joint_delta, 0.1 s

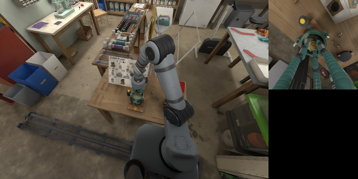R joints -11 -36 36 121 -7 27 131, 430 265 185, 0 -1 -100, 100 0 0, 36. Torso joints 914. Base. Head 15 57. Camera 7 186 914, 52 14 -84, 25 -97 0

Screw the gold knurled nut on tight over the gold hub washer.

R525466504493500500219500 B500500500
